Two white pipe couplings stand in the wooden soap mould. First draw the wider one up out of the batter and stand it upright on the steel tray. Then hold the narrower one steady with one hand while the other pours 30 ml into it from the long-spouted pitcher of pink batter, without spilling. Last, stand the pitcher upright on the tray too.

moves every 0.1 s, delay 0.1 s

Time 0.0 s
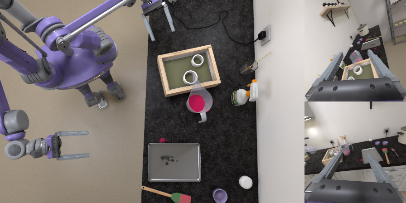C582 R438712237598519505499530405080e353678332 L513707346534517408412541475080e412684337

hold
R500497499 L500497500
R500490499e501492499 L501491499e502491498
R500486499e501486499 L501487499e503484497
R501490499e501486500 L501489499e504484497
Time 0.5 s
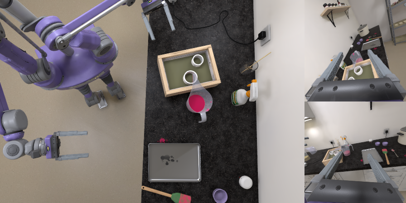C582 R438709237598518505499530405080e353677332 L513703346535517408413541475080e412684337

R501501499 L500499498
hold
hold
R499498502
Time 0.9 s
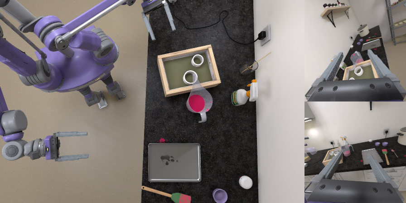C582 R438708237598519505499530405080e353674332 L513703345534517408412541475080e413679336

hold
L504503496501500501500
L507512496503501503500
L512523494505502505500
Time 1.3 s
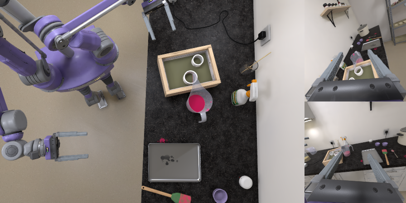C582 R438708236598519505499530405080e353674332 L514703345534519408412541475080e413679336

L519535489507503508500
L525543485509504510500
L527547483510504511500
L526548484511504511460
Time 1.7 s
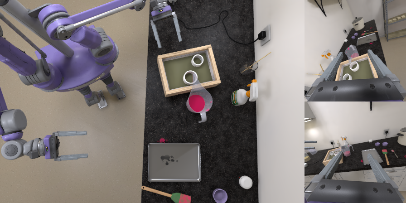C582 R438708237598519505499530405080e353674332 L523719340526532409406532484080e418676344

L525548485511504511460
L526548485511503511460
L526548484511503511460
L526547484511504511473
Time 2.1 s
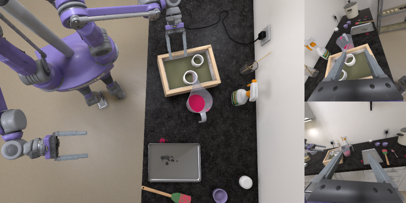C582 R438708237598519505499530405080e353674332 L534740333514549414402518494051e432674353

L525545485511504511500
L522540488510503510500
L516530491507502507500
L511519494505501504500
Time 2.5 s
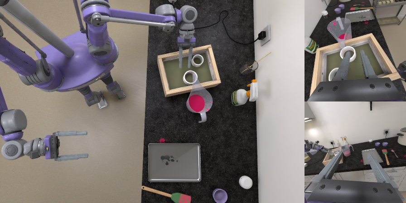C582 R438708237598519505499530405080e353674332 L544758327501562422400503501032e451675358

L505509497502501502500
hold
L500500500500500500500
hold
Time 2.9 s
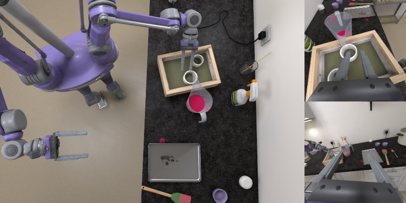C582 R438708237598519505499530405080e353674332 L546761326498564423400500502032e457677358

L500501499
L499507495
L499514490
L499519486
L500519484
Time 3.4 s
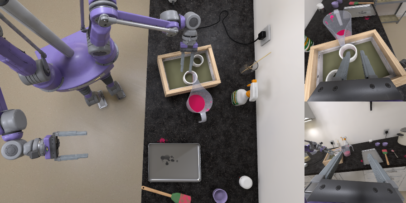C582 R438708237598519505499530405080e353674332 L545764324498564423400500502032e458677358

L500516485
L499513487
L500510490
L500507492
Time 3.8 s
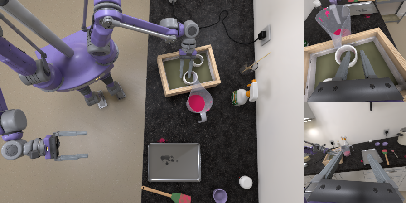C582 R438708237598519505499530405080e353674332 L545772317498564423400500502032e462679357

hold
hold
hold
L500500500500500500468
hold
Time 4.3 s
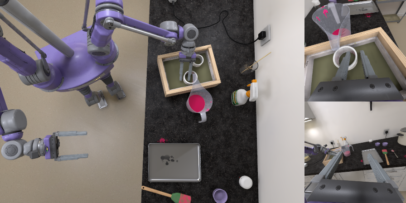C582 R438708237598519505499530405080e353674332 L545773315498564423400500502032e463679356

hold
hold
hold
hold
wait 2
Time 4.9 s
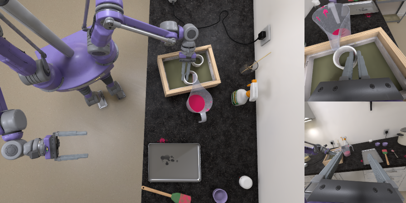C582 R438708237598519505499530405080e353674332 L545773315498564423400500502011e463679356

hold
hold
L499491501
L497482503
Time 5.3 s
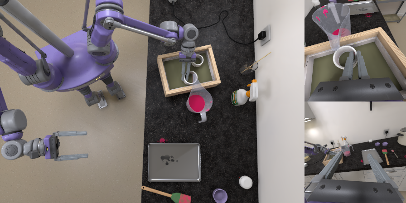C582 R438708237598519505499530405080e353674332 L545773315498564423400500502010e463679356

L490480511
L483483518500499500500
L478484519
L476482516
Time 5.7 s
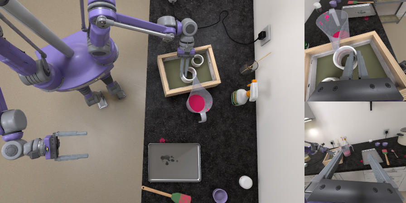C582 R438708237598519505499530405080e353674332 L541766319499564424400500501010e455676357

L480477509
L486473504
L492475501
L496480500
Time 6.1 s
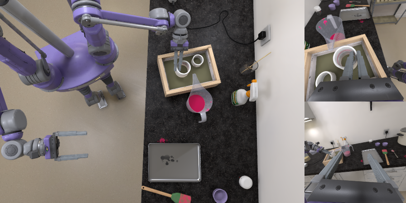C582 R438708237598519505499530405080e353674332 L533757324499565424400500501010e443674356

L498489499
hold
hold
L501500500
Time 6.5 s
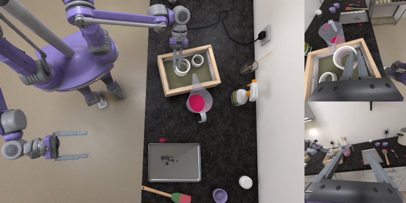C582 R438708237598519505499530405080e353674332 L532751324499564424400500501010e439674355

hold
hold
L496494492
L492487481
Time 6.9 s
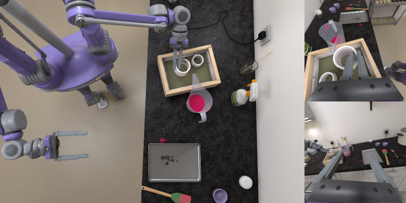C582 R438708237598519505499530405080e353674332 L532751324499564423400500501010e439674355

L487481470
L484477462
L484476456
L486478453
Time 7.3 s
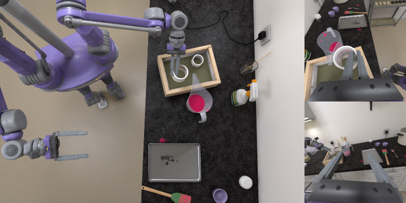C582 R438708237598519505499530405080e353674332 L527744312499565424400500501010e429674355

L490483450
L493489448
L498495446
L502501446
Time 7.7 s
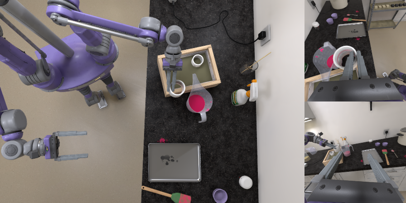C582 R438708237598519505499530405080e353674332 L522737291499565424400500501010e423674357

L505506447
L508511448
L511516449
L513520450500501499500
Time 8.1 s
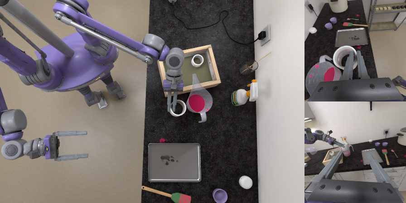C582 R438708237598519505499530405080e353674332 L524739269499565424400500501010e432673357

L515522452
L516524454500500500500
L517525455
L517525455
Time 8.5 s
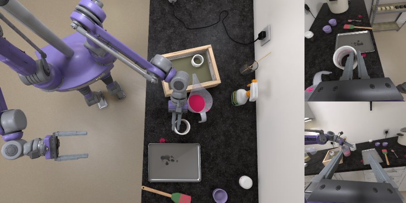C582 R438708237598519505499530405080e353674332 L529748248498565424400500502010e447676348

L517525455
L517525455
L517525456
L515525458
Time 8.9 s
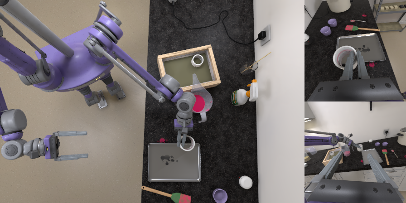C582 R438708237598519505499530405080e353674332 L537759228498565424400500502010e461683335

L512527466
L509529476
L505527488
L502523496
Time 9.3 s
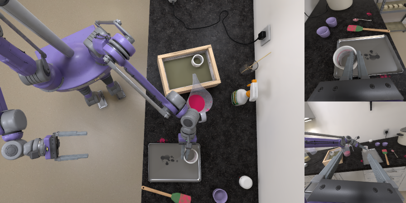C582 R438708237598519505499530405080e353674332 L542771213498565424400500502010e471692324

L500517500
L500511501
L500506501
hold
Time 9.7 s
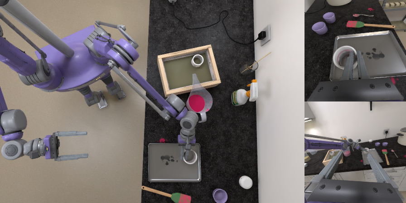C582 R438708237598519505499530405080e353674332 L542778212499564423400500502010e474695322

L500502500
hold
L500502500500500500522
hold
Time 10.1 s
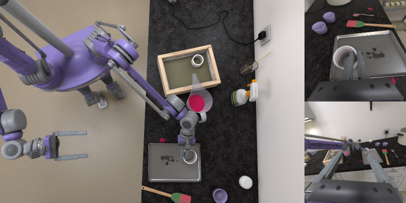C582 R438708237598519505499530405080e353674332 L542778212499565424400500502010e474695322

hold
hold
hold
hold
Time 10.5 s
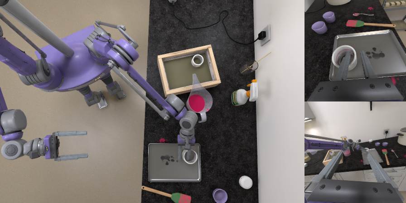C582 R438708237598519505499530405080e353674332 L542779212499565424400501502032e474695322

hold
hold
hold
R510505502499499500500 L500490504
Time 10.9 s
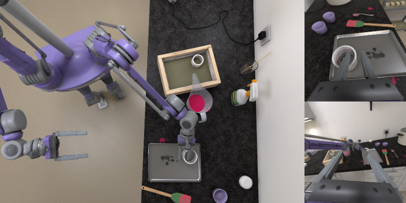C582 R438708237598519505499530405080e353674332 L542779212499564424400501502032e474695322

R520510504498499501500 L500479509
R531515506498498502500 L501468517
R539519508497498502500 L502463525
R545521508496498502500 L504466535501499501500
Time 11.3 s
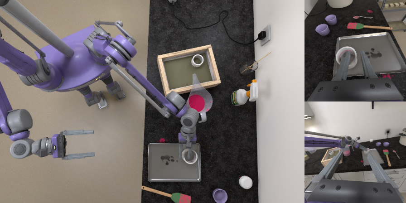C582 R446712238598520506500528404080e352674329 L542771216499565424400501502032e471691325

R547522509496497503500 L506471542501498501500
R547523509496497503500 L507474546501498500500
R547523509496497503500 L507475546500498500500
R546523509496498503500 L507476546500498500500
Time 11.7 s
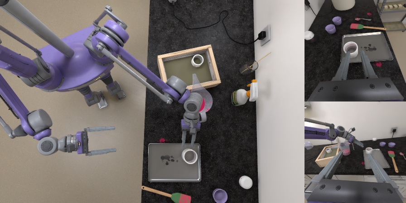C582 R466721242597524509503523403080e355673320 L545757233500566425400500500032e464684336

R547522508496498503500 L507476547501498500500
R547522508496497502500 L507476547501498500500
R547522508497497502460 L507478548501498500500
R546523509497497503460 L507482549501498500500
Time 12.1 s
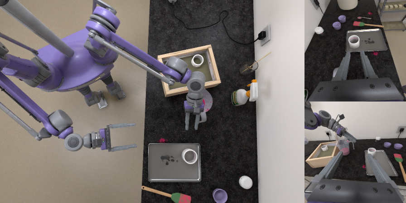C582 R486731245595528511506517402080e363675309 L548747253503566425400500497032e457678345

R546523509496497503460 L507484550501498500500
R546523509496498503464 L507488551501498500500
R546522508496498503500 L508492552501498501540
R546522508496497502500 L508497552501498501540
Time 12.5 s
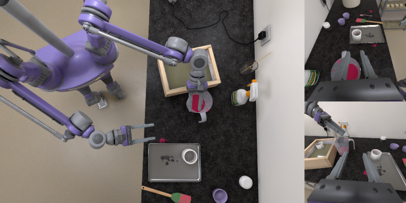C582 R506741249594532513510512401041e375679300 L551740275505567426400500493032e450676350

R547523508496497502500 L508501552501498500540
R547523508496498503500 L507506552502498500527
R546522509496498503500 L507510552502497500500
R546522509496497502500 L508514551
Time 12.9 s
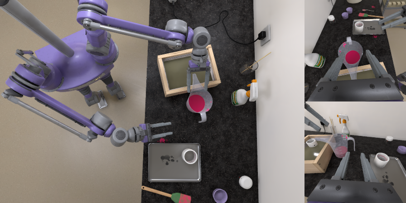C582 R526750252592536515514507401034e390687294 L554740297507568427400500490072e449675353

R546522508496497502500 L508517550501498500500
R545521507497498502500 L508519549501498500500
R541519507497498502500 L507521549502498500500
R531515506497498502500 L507522549502498500500
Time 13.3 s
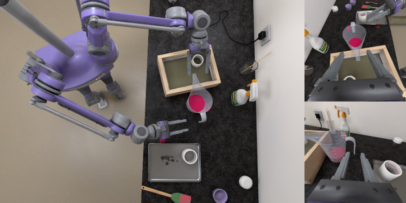C582 R546760256590540517517502402034e405698291 L557747319510569428401500487073e452676356

R520510504 L507522548501498501500
R510505502 L506521546501498501500
L506519542502498500500
L505514533
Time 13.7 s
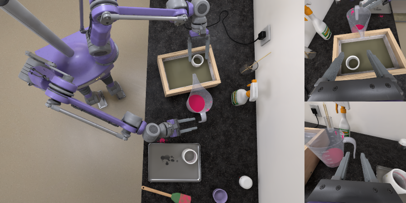C582 R556764258589542518519500402034e412706290 L560756339512570429401500484073e459678360

L503510522501499500500
L502505511
L500502503
hold
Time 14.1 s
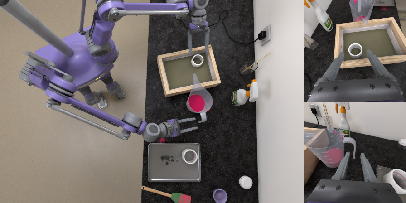C582 R556764258589542517519500402034e412706290 L562761350513571431402500482073e463679363

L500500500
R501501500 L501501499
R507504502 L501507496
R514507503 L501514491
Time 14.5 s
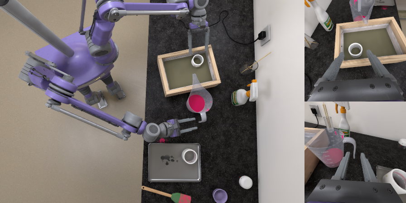C582 R556765258589542517519500402034e412706290 L562761350513571431402500482073e464679363

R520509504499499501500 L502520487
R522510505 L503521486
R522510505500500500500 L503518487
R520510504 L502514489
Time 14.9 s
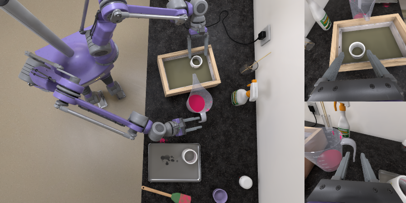C582 R563768259589543518520500402034e418713289 L563768345513571431402500482073e467680363

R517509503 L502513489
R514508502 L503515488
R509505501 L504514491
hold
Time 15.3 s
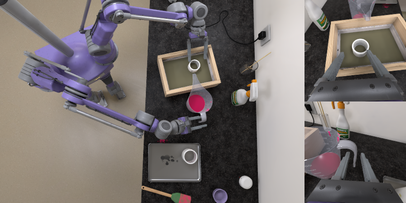C582 R570771261589542518520500402034e423720289 L562771342511570430402498483073e469681363

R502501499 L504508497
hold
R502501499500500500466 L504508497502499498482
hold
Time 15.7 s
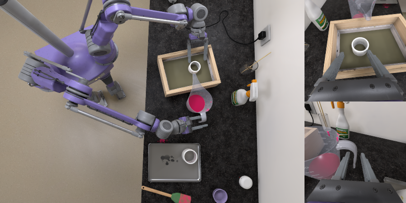C582 R571772261589542518520500402034e423721290 L562772341511570429402498483074e470682363

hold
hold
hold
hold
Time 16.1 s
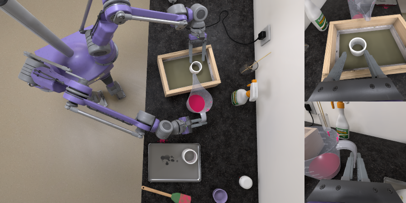C582 R571772261589542518520500402007e423721290 L562772340511569429401498483057e470682363

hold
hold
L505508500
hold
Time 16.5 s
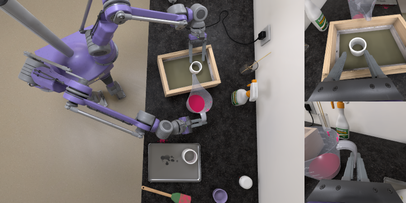C582 R571772261589542518520500402007e423721290 L562772340511569429401498483057e470682363

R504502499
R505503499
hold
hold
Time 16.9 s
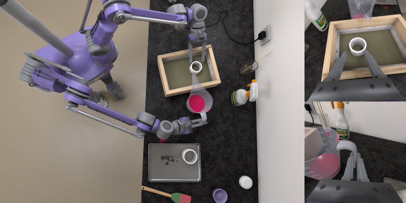C582 R571772261589542518520500402007e423722289 L562772341511570429402498483056e470682363

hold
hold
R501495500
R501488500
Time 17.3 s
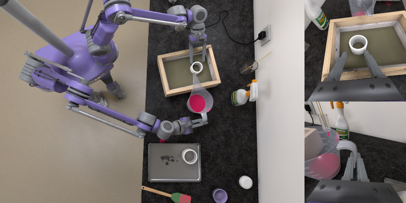C582 R572772261589542518520500402007e423722289 L563774340513571430402500482055e470682362

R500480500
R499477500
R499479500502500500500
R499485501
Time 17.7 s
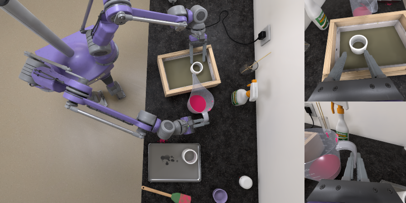C582 R572765261589543517520498402007e422720290 L563774340513571430402500482055e470682362

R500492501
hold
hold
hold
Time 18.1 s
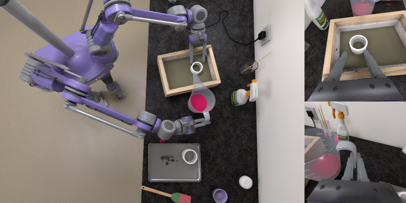C582 R572761261589542517520499402007e422719290 L563774340513571430402500482055e470682362

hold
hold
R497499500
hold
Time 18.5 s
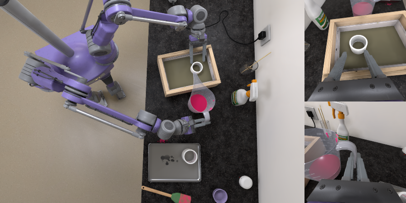C582 R572761261589542517520499402007e422719290 L563774340513571430402500482055e470682362

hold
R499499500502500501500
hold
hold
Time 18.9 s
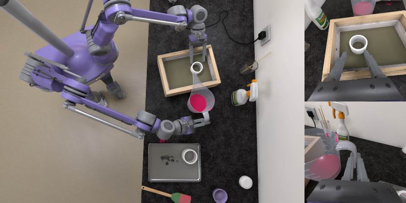C582 R571761261589543518520500402007e421718290 L563774340513571430402500482055e470682362

L497500499500500500518
L494500498
L493500495
L494500492
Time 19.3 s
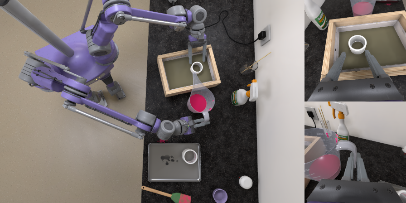C582 R571761261589543518520500402007e421718290 L562774340513571430402500482070e469681362

L498500488
L501500485
L502500485
L502500486
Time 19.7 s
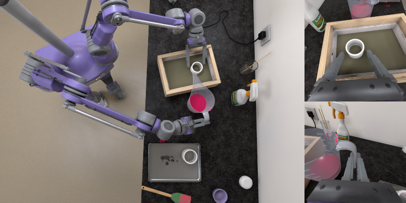C582 R571761261589543518520500402007e421718290 L561774335513571430402500482073e467681360

L502500489
L501500493
hold
hold
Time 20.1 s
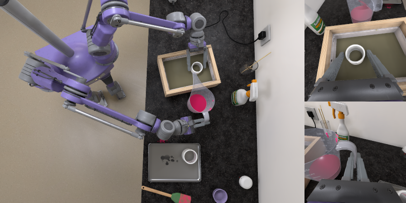C582 R571761261589543518520500402007e421718290 L562774330513571431402500482073e467681359

hold
R505490504499501499500 L500500500500500500482
R510480508496502498500
R514473513492502498500
